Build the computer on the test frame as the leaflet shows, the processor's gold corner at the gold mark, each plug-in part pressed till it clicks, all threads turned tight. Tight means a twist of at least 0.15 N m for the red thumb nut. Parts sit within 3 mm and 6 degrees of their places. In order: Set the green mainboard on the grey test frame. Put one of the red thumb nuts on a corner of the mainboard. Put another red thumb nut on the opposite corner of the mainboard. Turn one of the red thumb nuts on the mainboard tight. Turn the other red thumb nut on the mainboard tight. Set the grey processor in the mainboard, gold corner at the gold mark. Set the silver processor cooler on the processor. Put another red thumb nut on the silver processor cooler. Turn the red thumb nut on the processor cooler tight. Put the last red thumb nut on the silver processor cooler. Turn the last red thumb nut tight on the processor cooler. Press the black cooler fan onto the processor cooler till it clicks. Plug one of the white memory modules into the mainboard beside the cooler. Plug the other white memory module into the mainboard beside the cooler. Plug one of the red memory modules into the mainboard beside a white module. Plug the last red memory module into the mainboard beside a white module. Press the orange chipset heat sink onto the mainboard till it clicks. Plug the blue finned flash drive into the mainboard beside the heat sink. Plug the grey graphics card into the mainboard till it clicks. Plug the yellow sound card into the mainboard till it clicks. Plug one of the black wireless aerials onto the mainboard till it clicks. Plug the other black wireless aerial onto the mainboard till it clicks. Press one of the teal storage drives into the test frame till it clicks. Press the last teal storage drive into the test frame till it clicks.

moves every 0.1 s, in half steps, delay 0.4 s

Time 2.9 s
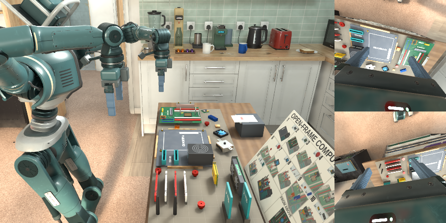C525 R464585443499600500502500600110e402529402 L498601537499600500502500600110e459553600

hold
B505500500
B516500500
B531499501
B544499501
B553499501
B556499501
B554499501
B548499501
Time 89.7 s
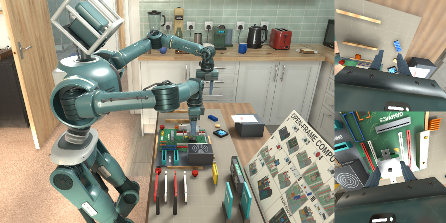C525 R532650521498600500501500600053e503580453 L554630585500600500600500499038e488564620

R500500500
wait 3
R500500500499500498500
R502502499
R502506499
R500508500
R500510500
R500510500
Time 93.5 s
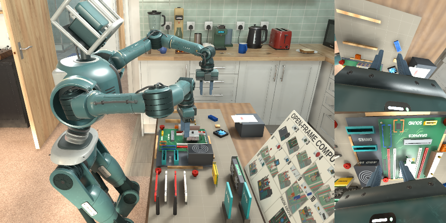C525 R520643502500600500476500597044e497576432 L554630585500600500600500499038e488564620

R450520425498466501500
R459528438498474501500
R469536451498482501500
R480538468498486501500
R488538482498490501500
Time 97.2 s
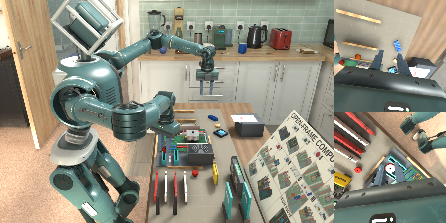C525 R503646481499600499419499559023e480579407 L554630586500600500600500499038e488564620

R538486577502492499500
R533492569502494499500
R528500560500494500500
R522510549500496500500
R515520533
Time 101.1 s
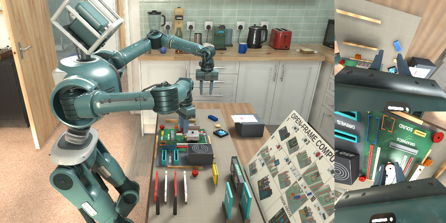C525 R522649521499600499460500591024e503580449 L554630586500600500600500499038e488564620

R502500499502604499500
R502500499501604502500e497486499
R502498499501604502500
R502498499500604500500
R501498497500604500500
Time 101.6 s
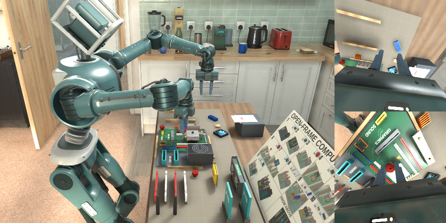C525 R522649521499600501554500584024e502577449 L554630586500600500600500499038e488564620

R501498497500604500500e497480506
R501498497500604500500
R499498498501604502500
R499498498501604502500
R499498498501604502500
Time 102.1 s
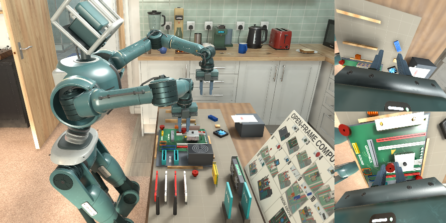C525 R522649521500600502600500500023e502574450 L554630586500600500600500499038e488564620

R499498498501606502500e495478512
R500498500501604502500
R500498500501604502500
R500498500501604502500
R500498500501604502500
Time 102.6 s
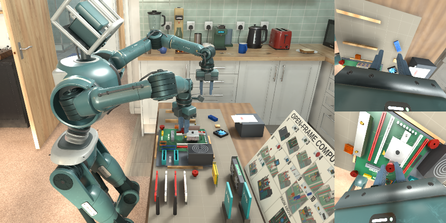C525 R522649521501600501555500416023e501569451 L554630586500600500600500499038e488564620

R500498500501604502500
R500498500500604500500
R500498500500604500500e491472521
R500498500501602502500
R500498500501586502500
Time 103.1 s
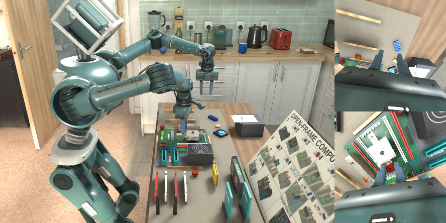C525 R522649520501600500459500409023e500564454 L554630586500600500600500499038e488564620

R500498500500566500500
R500498500500538500500
hold
hold
R500498500500474500510
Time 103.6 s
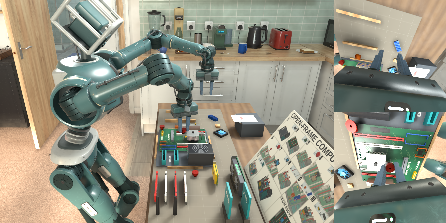C525 R522649520500600499403500475023e498558459 L554630585500600500600500499038e488564620

R500498500500446500508
R500498500499422498500
R500500500499408498500
R500502500500402500500
R500502500500398500500
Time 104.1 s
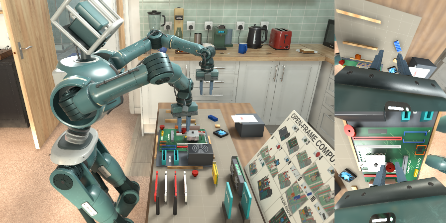C525 R522649520500600499404500472030e497558459 L554630586500600500600500499038e488564620

R500500500499398498500
R500500500499400498500
R500500500499398498500
R500500500499400498500
R500500500499398498500e503512494
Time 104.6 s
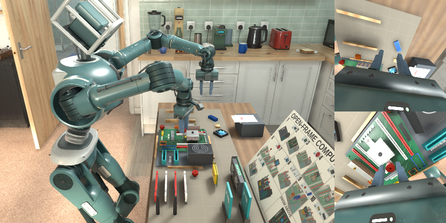C525 R522649520501600500462500408031e499563455 L554630585500600500600500499038e488564620

R500500500499398498500
R498502501498398501500
R500502500498400501500
R500500500500400500500
R500498500500398500500
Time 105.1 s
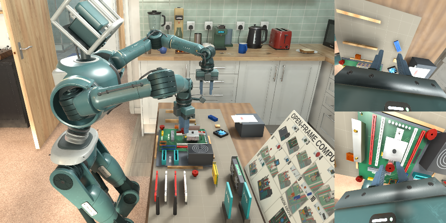C525 R522649520502600501554500416031e501568452 L554630586500600500600500499038e488564620

R499500498499398498500e501508497
R500500500499400498500
R500500500500400500500
R500500500500398500500
R500502500500398500500
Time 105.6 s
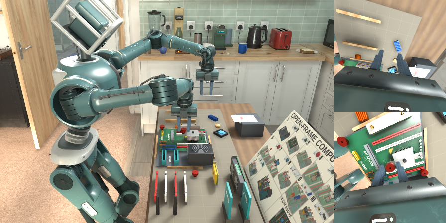C525 R522649520500600501600500497031e502573450 L554630586500600500600500499038e488564620

R500500500499398498500
R500500500499400498500e501502502
R499500498500400500500
R500500500500398500500
R500502500499400498500
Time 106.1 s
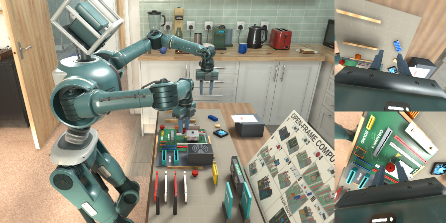C525 R522649520499600501559500581031e502577449 L554630586500600500600500499038e488564620

R500500500499398498500
R500500500498402501500
R500500500498416501500
R500500500500440500489
R500500500500492500500
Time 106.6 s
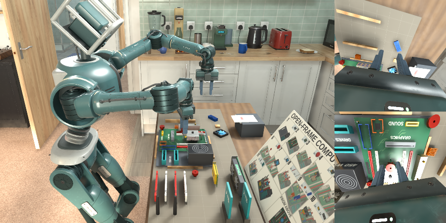C525 R522649520499600500468500595031e503579449 L554630585500600500600500499038e488564620

R500500500500542500500e499490503
R500500500500576500500
R500500500500596500500
R500500500500602500494
R502500499500604500500
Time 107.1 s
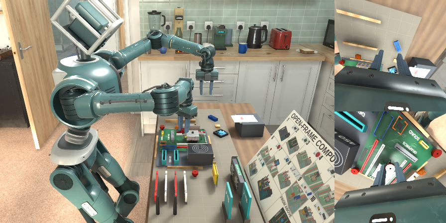C525 R522649520499600499430500571024e503581449 L554630586500600500600500499038e488564620

R502500499500604500500e497486499
R502500499502602499500
R502500499502602499500
R502500499501604502500
R502500499501604502500
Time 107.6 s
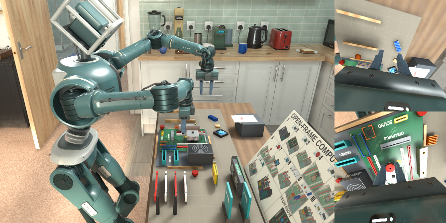C525 R522649521499600500514500599024e503579449 L554630586500600500600500499038e488564620

R502500499500604500500e496482502
R501500497500602500500
R501500497500604500500
R501498497500604500500
R501498497500604500500
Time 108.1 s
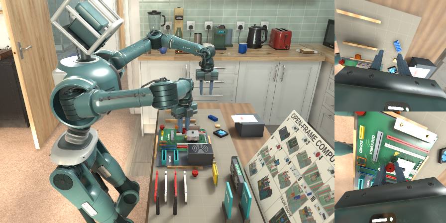C525 R522649521499600501594500534024e502575450 L554630586500600500600500499038e488564620

R499498498501604502500e497480506
R499498498501604502500
R499498498501602502500
R499498498501602502500
R499498498501604502500
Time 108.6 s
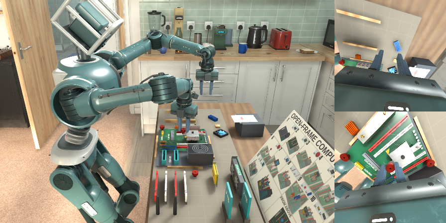C525 R522649521501600501586500449024e501572451 L554630586500600500600500499038e488564620

R499498498501604502500e493476513
R499498498501604502500
R500498500500604500500
R498498501500602500500
R498498501503604501500
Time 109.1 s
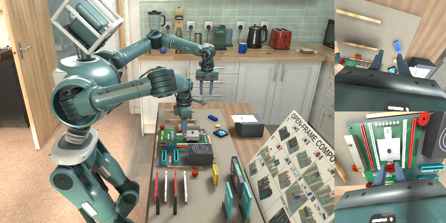C525 R522649520501600500505500400024e500567453 L554630586500600500600500499038e488564620

R498498501503604501500
R498498501501600502500
R498498501500586500500
R499498503500566500500
R501498502501536502500
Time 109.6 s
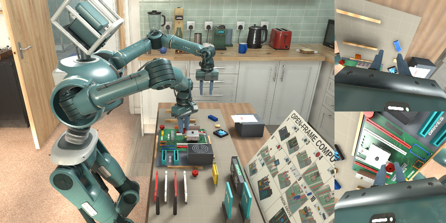C525 R522649520501600499419500441024e499561456 L554630586500600500600500499038e488564620

hold
hold
R501498502500474500510
R501498502500444500507
R501498502500420500500
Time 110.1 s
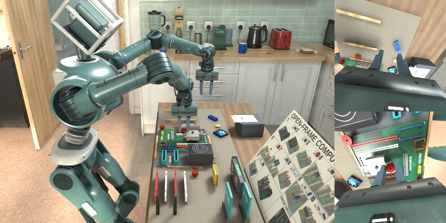C525 R522649520500600498400500497024e497558459 L554630585500600500600500499038e488564620

R499500498500404500500
R499502498499398498500
R500500500499396498500
R500500500500398500500e505514488
R500500500500396500500
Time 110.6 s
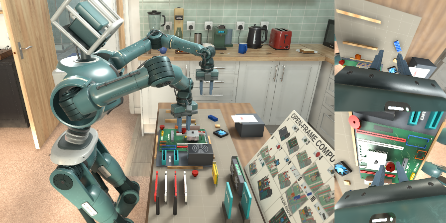C525 R522649521500600499412500453031e498560458 L554630586500600500600500499038e488564620

R500500500499398498500
R500500500499396498500
R500502500500396500500
R500500500500398500500
R500500500499398498500
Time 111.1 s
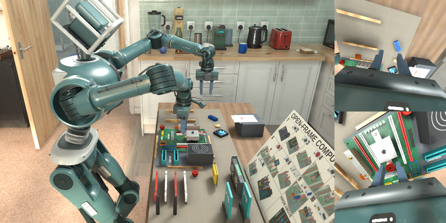C525 R522649520501600500491500400031e500565454 L554630586500600500600500499038e488564620

R500500500499396498500
R500500500500396500500e503512496
R502500499500398500500
R500500500499396498500
R500500500499396498500
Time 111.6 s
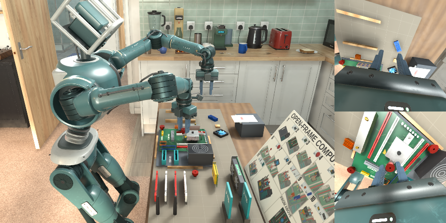C525 R522649520501600501578500438031e501570451 L554630586500600500600500499038e488564620

R498500501500398500500
R500502500500398500500
R500502500499398498500e501506502
R499500498499398498500
R498498501499396498500
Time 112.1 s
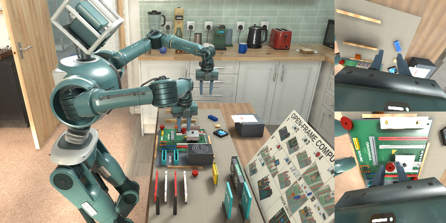C525 R522649520500600501595500531031e502574449 L554630586500600500600500499038e488564620

R500500500498396501500
R500502500498398501500
R500500500499398498500
R499500498499398498500e500500500
R499500498500400500500
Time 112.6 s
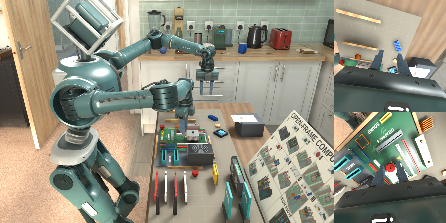C525 R522649521499600501527500596031e502577449 L554630586500600500600500499038e488564620

R500500500500414500500
R502500499500438500489
R501500502500490500500
R500500500500542500500
R500500500500576500500
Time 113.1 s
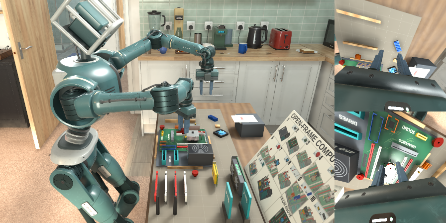C525 R522649520499600499437500577031e503580449 L554630586500600500600500499038e488564620

R500500500500594500500
R500500500500600500500e498488501
R502500499500604500500
R502500499501604502500
R502500499501604502496
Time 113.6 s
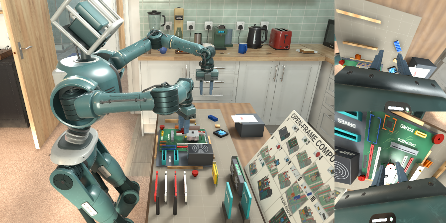C525 R522649520499600499456500590026e503580449 L554630586500600500600500499038e488564620

R502500499500604500500e497484499
R502500499500604500500
R502498499500604500500
R501498497500602500500
R501498497500604500500
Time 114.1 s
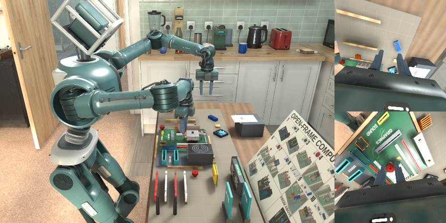C525 R522649521499600501550500587023e502578449 L554630586500600500600500499038e488564620

R501498497500604500500e496482502
R501498497501602502500
R501498497501602502500
R501498497500604500500
R499498498500604500500e495478507
